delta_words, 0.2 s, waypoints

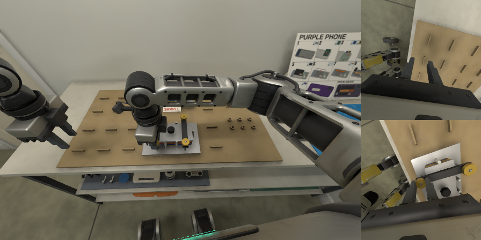R -83 386 231, 0 100 0, 5 0 100, 23. L -332 340 214, 0 100 1, -3 -1 100, 33. Base. Head -10 50. Camera 474, 0 77 64, 100 0 0

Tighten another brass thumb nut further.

R right 1 cw 28 close 7 L right 0 B500500500
